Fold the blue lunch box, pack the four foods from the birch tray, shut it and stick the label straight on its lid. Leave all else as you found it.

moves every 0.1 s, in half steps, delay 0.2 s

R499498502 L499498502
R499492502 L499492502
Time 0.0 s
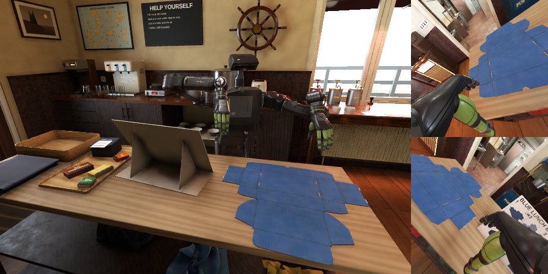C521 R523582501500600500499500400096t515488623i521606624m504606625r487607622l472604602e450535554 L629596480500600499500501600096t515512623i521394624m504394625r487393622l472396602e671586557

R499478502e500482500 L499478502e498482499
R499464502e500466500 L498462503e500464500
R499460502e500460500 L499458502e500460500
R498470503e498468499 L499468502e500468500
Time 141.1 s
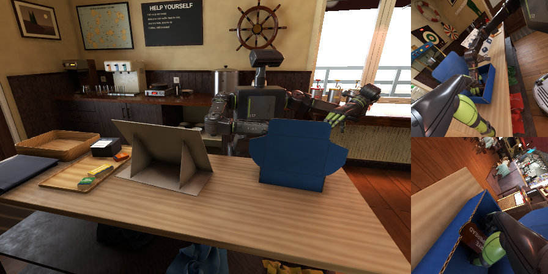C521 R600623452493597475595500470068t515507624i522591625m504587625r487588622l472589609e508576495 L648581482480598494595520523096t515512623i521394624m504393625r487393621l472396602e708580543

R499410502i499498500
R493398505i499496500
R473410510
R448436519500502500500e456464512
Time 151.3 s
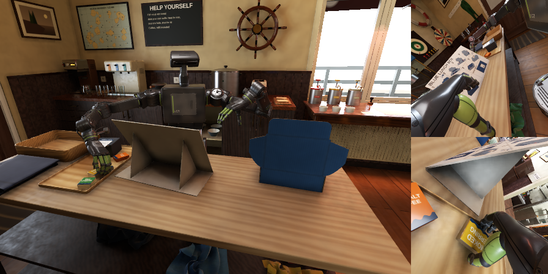C521 R374622468487597478587500451063t515508624i521585625m504585625r487586622l473583611e342574561 L530581514480598494595520523096t515512623i521394624m504393625r487393621l472396602e591580574

Rt500504500i500495500m499495500r500495500l499504498
Rt500499500i501500500m499495500r500495500l499504498
Rt500502500i500499500m499500500r500495500l499508498
Rt500507500i500498500
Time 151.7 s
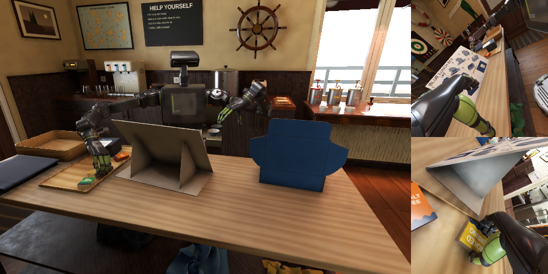C521 R374622468487597478587500451056t515509624i521581625m504580626r487579622l473583611e342574561 L530581514480598494595520523096t515512623i521394624m504393625r487393621l472396602e591580574

Rt501513499i500495499m501500499r500499500
Rt501513499i500494499m501498499r500498500
Ri500493499m500496499
Rt500512499
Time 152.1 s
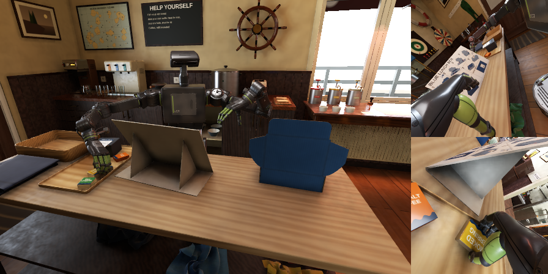C521 R374622468487597478587500451054t516512624i521581625m504581625r487579622l472590609e342574561 L530581514480598494595520523096t515512623i521394624m504393625r487393621l472396602e591580574

Rm500496500
Rr501497499
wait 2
R499468502
R500436500
R500410500
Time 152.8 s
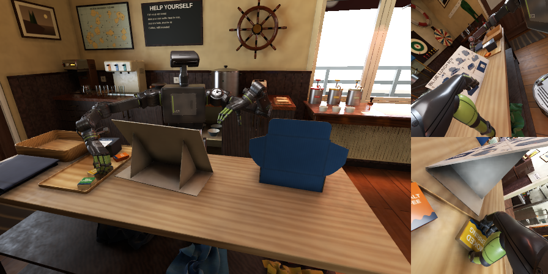C521 R374622468487597478587501451054t516512624i521580625m504580625r488579621l472590609e342574561 L530581514480598494595520523096t515512623i521394624m504393625r487393621l472396602e591580574

R499400506e499460495
R478412527
R457432551500498500500
R458448570500496500500
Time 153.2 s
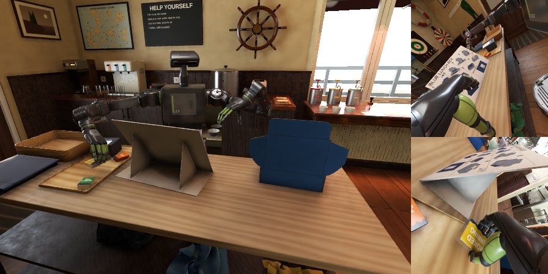C521 R372601470487597478587500452054t516512624i521580625m504580625r488578621l472590609e340567562 L531581514480598494595520523096t515512623i521394624m504393625r487393621l472396602e591581574

R472460581500494500500
R496470592500492500500
R520478599501490498500
R533484599501490498500
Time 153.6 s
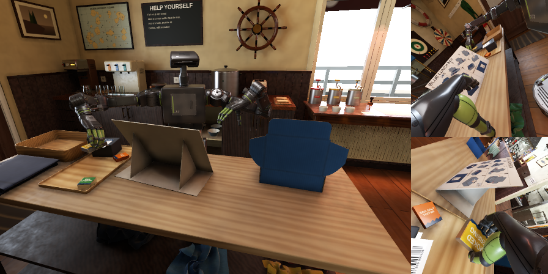C521 R366592487488596476589500455054t516512624i521580625m504580625r488578621l472590609e334565577 L530581514480598494595520523096t515512623i521394624m504393625r487393621l472396602e591581574

R540486596500490500500
R553490588502492501500
R569496581503492499500
R575498578501492498500
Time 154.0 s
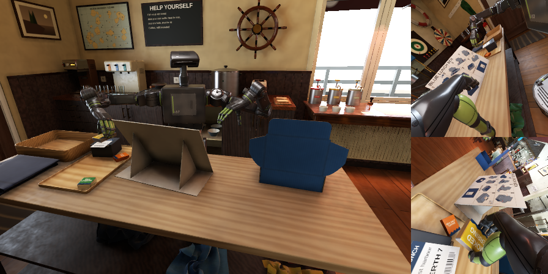C521 R373590505489596475592500461054t516512624i521580625m504580625r488578621l472590609e330563592 L530581514480598494595520523096t515512623i521394624m504393625r487393621l472396602e591581574

R578498570501494498500
R587498533501496498500t499512499r500499500
R595498494e512502431
R601500472501498498500e521502403
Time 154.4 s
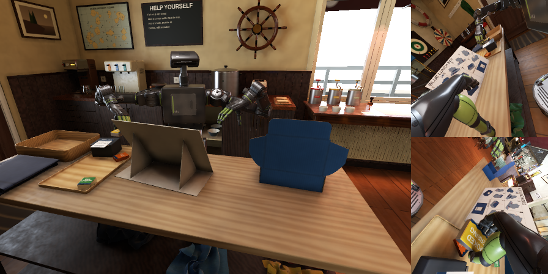C521 R392589520491596475594500466054t516512624i521580625m504580625r488578621l472590609e330563595 L530581514480598494595520523096t515512623i521394624m504393625r487393621l472396602e591581574

R601498468e529502397
R601498472500498500500e537502395
R602496475e546498395
R600498474498498499500e552498401
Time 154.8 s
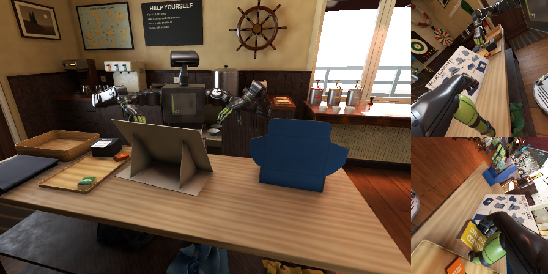C521 R414590514491597476594501467054t515512624i521580625m504580625r488578621l472590609e335563573 L530581514480598495595520523096t515512623i521394624m504393625r487393621l472396602e591580574

R601498472498498499500e563498402
R601498472e571494407
R598496473500498500500e573492417
R598496473e580490424
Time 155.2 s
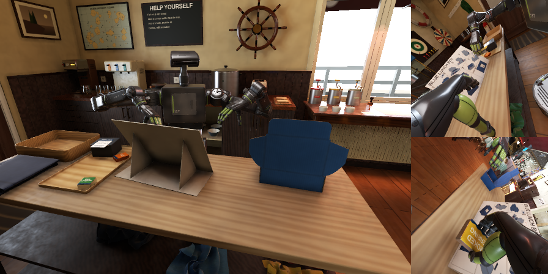C521 R436590508491597476595501468054t515512624i521580625m504581625r488578621l472590609e349562551 L530581514480598494595520523096t515512623i521394624m504393625r487393621l472396602e591580574

R600496474498498499500e583490432
R600496474e585490440
R598498473499498497500
R598498473
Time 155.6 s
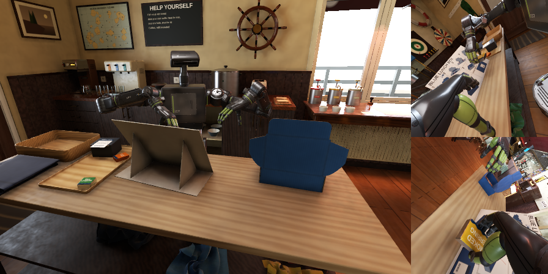C521 R458590501491597476595501469054t515512624i521580625m504581625r488578621l472590609e367560536 L531581514480598495595520523096t515512623i521394624m504393625r487393621l472396602e591580574

R590498475498498499500
R555496485
R516496496
hold
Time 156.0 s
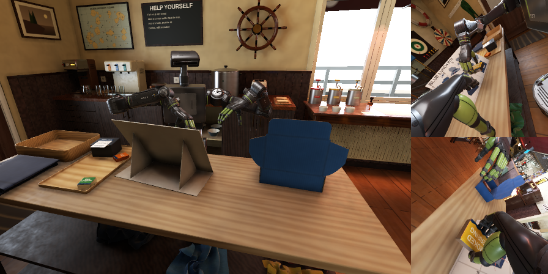C521 R476590496491597476595501470054t515512624i521581625m504581625r488578621l472590609e384559528 L531581514480598495595520523096t515512623i521394624m504393625r487393621l472396602e591580575

hold
hold
hold
hold
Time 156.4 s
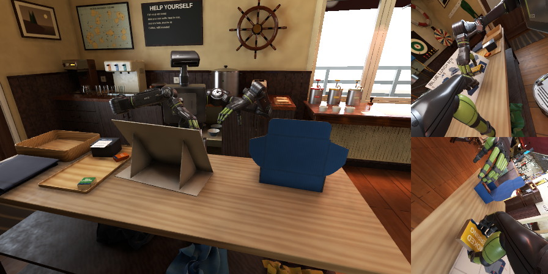C521 R476590496492597475595500470054t515512624i521580625m504581625r488578621l472590609e384559528 L530581514480598494595520523096t515512623i521394624m504393625r487393621l472396602e591580574

B501502500
B502508500
B504516500
R503498502 B506524500
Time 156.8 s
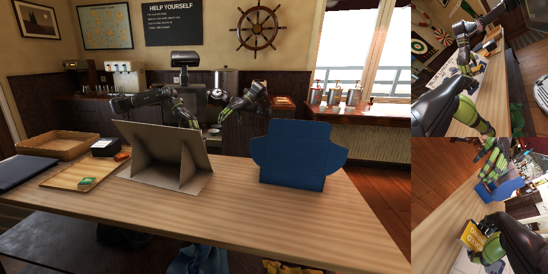C521 R477590496492597475595500470054t515512624i521580625m504581625r488578621l472590609e385559527 L531581514481598494595520523096t515512623i521394624m504393625r487393621l472396602e592580574

B508531500
B510538500
B512544499
B513549499
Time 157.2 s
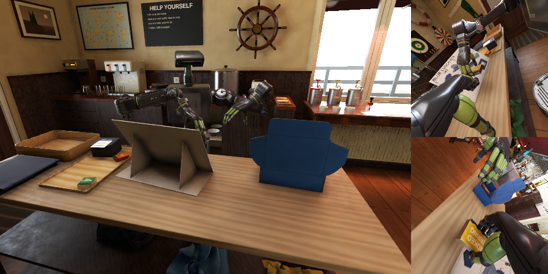C521 R490590492492597475595500470054t515512624i521580625m504581625r488578621l472590609e398559524 L544581510481598494595520523096t515512623i521394624m504393625r487393621l472396602e605580571

B514554500
B515557500
B516560500
B517562499
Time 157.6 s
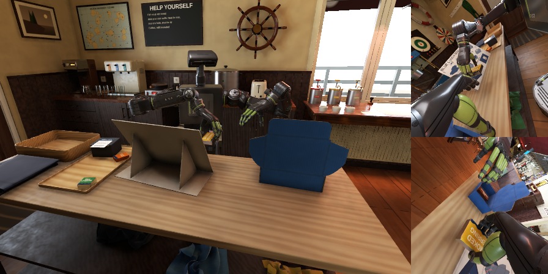C521 R513590486492597475595500470054t515512624i521580625m504581625r488578621l472590609e421559518 L567581504480598494595520523096t515512623i521394624m504393625r487393621l472396602e628580564

B517562500
B516562500
B516561500
B515559499
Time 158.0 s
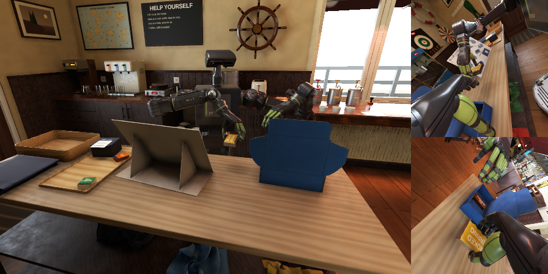C521 R540590478492597475595500470054t515512624i521580625m504581625r488578621l472590609e448559510 L594581496480598495595520523096t515512623i521394624m504393625r487393621l472396602e655580557

B515555499
B513550500
B512545500
B511540500
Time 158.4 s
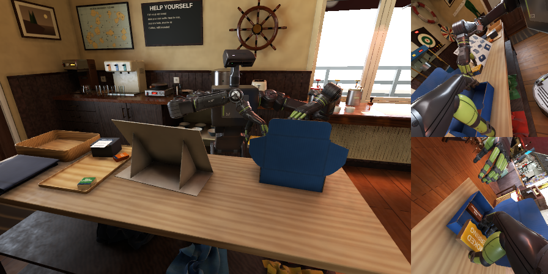C521 R565590472492597475595501470054t515512624i521580625m504581625r488578621l472590609e471559504 L619581489480598495595521523096t515512623i521394624m504393625r487393621l472396602e679580550

B509533499
B507526500
B505518500
B503510500
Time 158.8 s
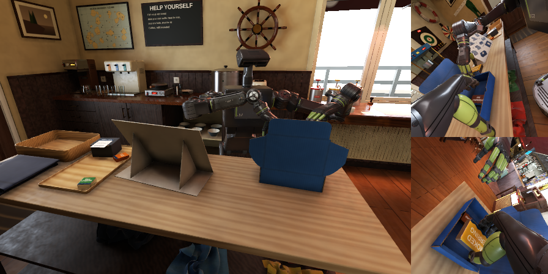C521 R579590467492597476595501469054t515512624i521580625m504581625r488578621l472590609e486559500 L633581485480598495595521523096t515512623i521394624m504393625r487393621l472396602e693580545

hold
hold
hold
hold
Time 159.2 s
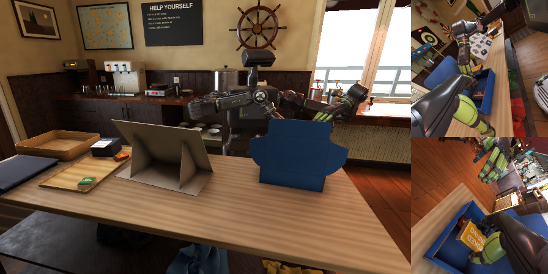C521 R581590467492597475595500469054t515512624i521580625m504581625r488578621l472590609e488559499 L636581485480598495595520523096t515512623i521394624m504393625r487393621l472396602e696580545

Rt501512499i500493500m500496499r499499501
hold
hold
Rr500498500
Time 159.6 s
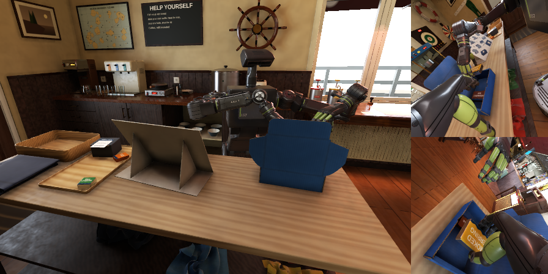C521 R582590467492597475595500469054t515512624i521581625m504581625r487579622l472590609e489559499 L636581485480598495595521523096t515512623i521394624m504393625r487393621l472396602e696580545

hold
hold
hold
hold
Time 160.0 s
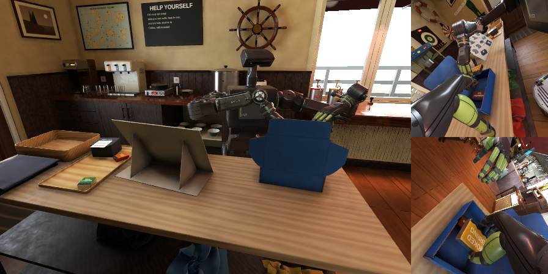C521 R582590467492597475595500469054t516512624i521580626m504580625r487578622l472590609e489559499 L636581485480598495595520523096t515512623i521394624m504393625r487393621l472396602e696580545

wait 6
R501526473t499512499r501498500
R505558447
R502582455
R500586479
R498592496
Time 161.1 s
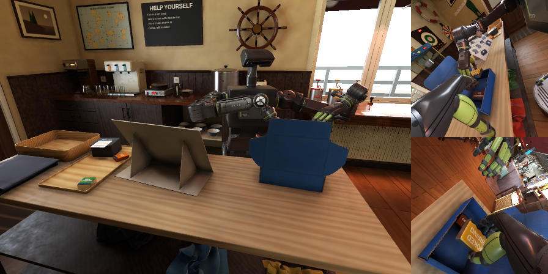C521 R582601459492597476595501469054t515512624i521580626m504580625r488578622l472590609e491566498 L636581484480598495595520523096t515512623i521394624m504393625r487393621l472396602e696580545

R497590501
R498572503e500532504
R498546503e501520503
R499520502
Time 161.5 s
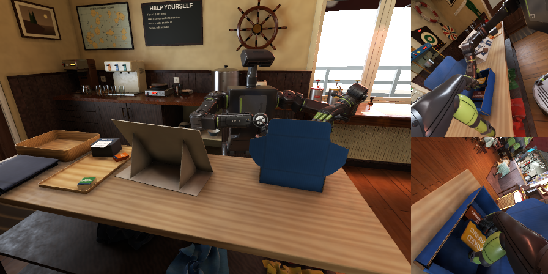C521 R582618458492597476595501469054t515512624i521580626m504580625r488578622l472590609e491576499 L636581485480598495595520523096t515512623i521394624m504393625r487393621l472396602e696580545

R498506503
hold
hold
hold
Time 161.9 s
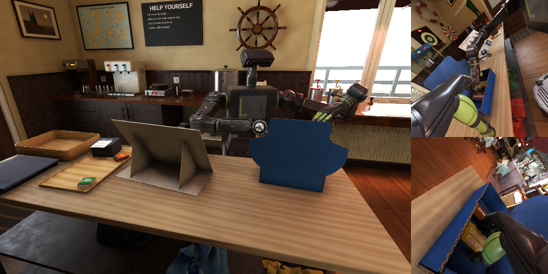C521 R583622458493596475595499469054t515511624i521580626m504580625r488578622l472590609e490577500 L636581485480598495595520523096t515512623i521394624m504393625r487393621l472396602e696580545

Rt500507500i500496500m500498500r500499500
Rt500501500i500499500m500499500r500499500
Rt500498500i500502500m500502500r500502500l500502499
Rt500496500i500504500m500505500r500505500l500504499
Rt500495500i500507500m500507500r500510500l500505498
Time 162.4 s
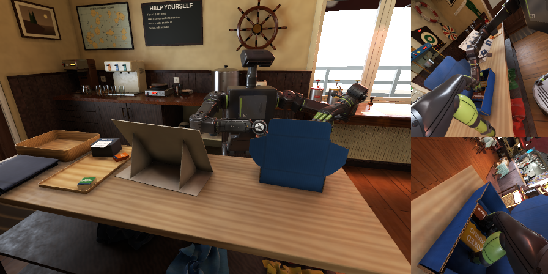C521 R583622458493596474595499469055t515510625i521580626m503580625r488578622l472590609e490577500 L636581485480598495595520523096t515512623i521394624m504393625r487393621l472396602e696580545

Rm501508501l500502499
R499504502t500499500i500503500m501508501l500497501
Rm501508501
Rm501507500l500497501
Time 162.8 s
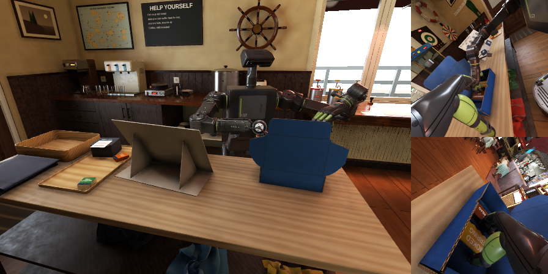C521 R582622458493596475595499469066t515505625i522587626m503585625r487587622l472593608e490577500 L635581485480598495595520523096t515512623i521394624m504393625r487393621l472396602e696580545

hold
hold
Rm501502500
R498502503t500498500i499502500m501504500r500502499l500502500
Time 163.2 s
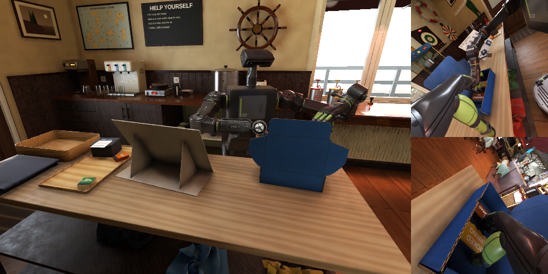C521 R583622458493596475595499469067t515506625i522587626m504589625r487588622l472589609e490577500 L636581485480598495595520523096t515512623i521394624m504393625r487393621l472396602e696580545

R498484503
R498454503
R499420502m500499500r500501500
R497400501m500497500
R482406508501502498500
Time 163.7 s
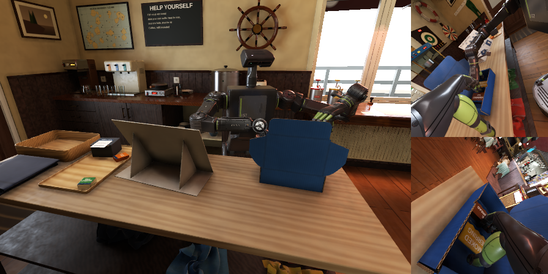C521 R583616458492597475595500469072t515505625i521589626m505593625r487590621l473590609e490573499 L636581484480598495595520523096t515512623i521394624m504393625r487393621l472396602e696580545

R456430516504506498500e465460510
R426456525506510497500
R406476532509514496500
R398488538510516494500
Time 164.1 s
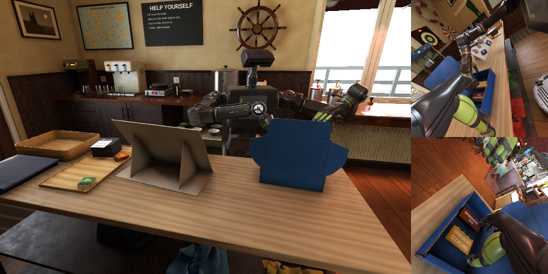C521 R574598461493597478594499466071t515504625i521589626m504590625r487590621l473590609e483565501 L636581485480598495595521523096t515512623i521394624m504393625r487393621l472396602e696580545

R398490538510516494500
R396488537510514494500
R396488537510514494500
R396490537510516494500
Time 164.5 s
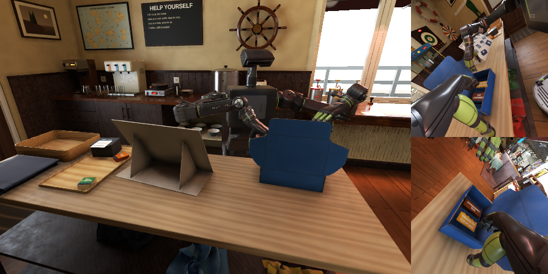C521 R555596468495599484590498456070t515504625i521589626m505590625r487590621l473590609e463566513 L635581485480598495595521523096t515512623i521394624m504393625r487393621l472396602e696580545

R397490536509516496500e428490581
R397488536509514496500
R398488538510514494500
R398490538512516495500
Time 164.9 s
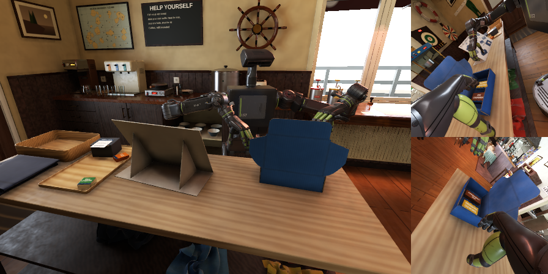C521 R530594477498600492583497445070t515504625i521589626m505590625r487590621l473590609e447565532 L635581485480598495595521523096t515512623i521394624m504393625r487393621l472396602e696580545

R397490536512516495500
R397488536510514494500
R399488537509514496500
R399490537509516496500
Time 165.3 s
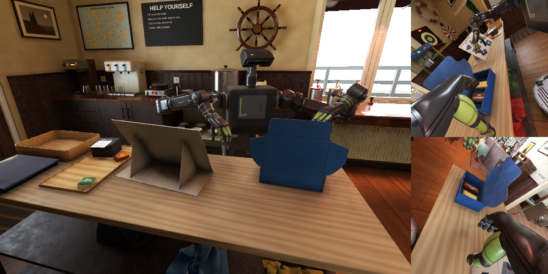C521 R508592485502600500577498436070t515504625i521589626m505590625r487590621l473590609e437564553 L635581485480598495595520523096t515512623i521394624m504393625r487393621l472396602e696580545

R398490534510516494500
R425490526507512495500
R467494513
hold
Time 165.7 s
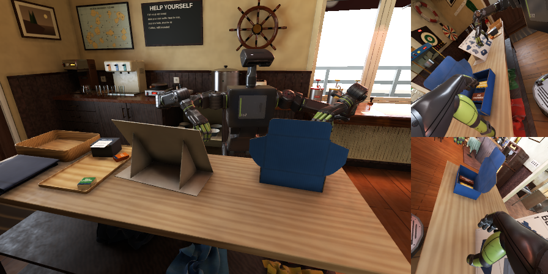C521 R489590492507600505570499428070t515504625i521589626m505590625r487590621l473590609e435562571 L635581485480598495595520523096t515512623i521394624m504393625r487393621l472396602e696580545

R501500498
hold
hold
B499496500
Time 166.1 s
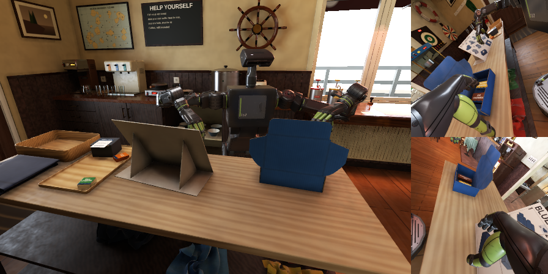C521 R487590493507600506569499428070t515504625i521589626m505590625r487590621l473590609e435561572 L635581485480598495595520523096t515512623i521394624m504393625r487393621l472396602e696580545

B497489500
B495480500
R494500503500500500500 B492472500
R492500502 B490464500
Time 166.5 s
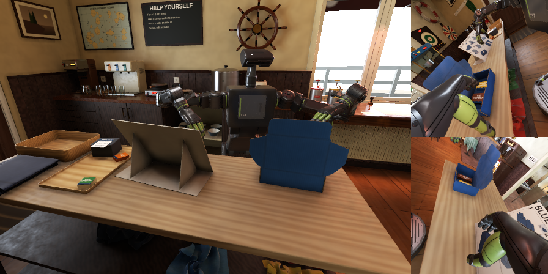C521 R484589494506600506569500428070t515504625i521589626m505590625r487590621l473590609e430561573 L632581486480598495595521523096t515512623i521394624m504393625r487393621l472396602e692580546

B489457500
B488451500
B486447499
B484443499
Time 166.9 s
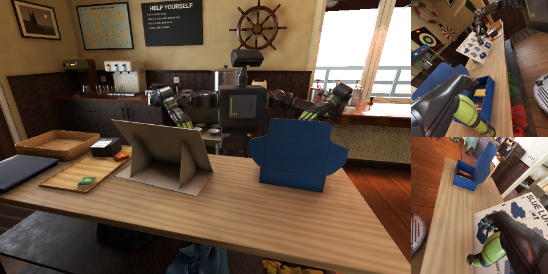C521 R468590498506600506569500428070t515504625i521589626m505590625r487590621l473590609e412561578 L616581490480598494595521523096t515512623i521394624m504393625r487393621l472396602e674580551

B483438500
B483435500
B483433500
B482432500
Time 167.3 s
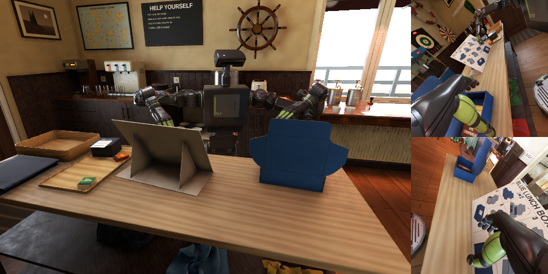C521 R442589506506600506569500428070t515504625i521589626m505590625r487590621l473590609e386561585 L591581497480598495595521523096t515512623i521394624m504393625r487393621l472396602e647580558

B482433500
B483434499
B483436499
B484439500
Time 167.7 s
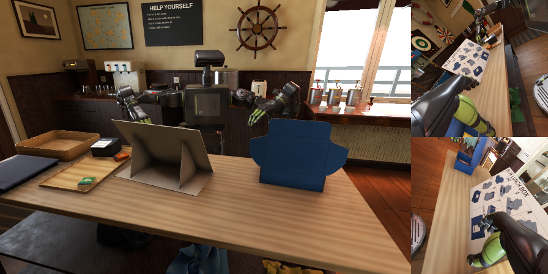C521 R412590514507600506569500427070t515504625i521589626m505590625r487590621l473590609e357561594 L560581505480598495595520523096t515512623i521394624m504393625r487393621l472396602e618580566

B485444500
B486449500
B488455500
B490461500
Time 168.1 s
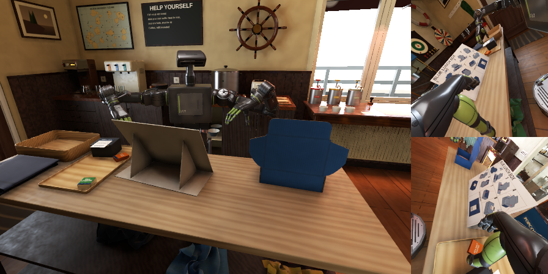C521 R383590522507600506569500427070t515504625i521589626m505590625r487590621l473590609e332561601 L532581513481598495595520522096t515512623i521394624m504393625r487393621l472396602e593580573

B492468499
B493475499
B495483500
B498492501
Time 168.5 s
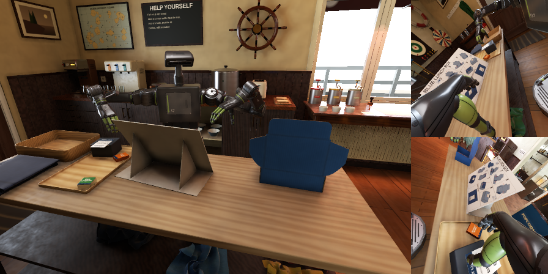C521 R370590526507600506569500427070t515504625i521589626m505590625r487590621l473590609e317561605 L518581517481598495595520522096t515512623i521394624m504393625r487393621l472396602e579580577

hold
hold
hold
hold
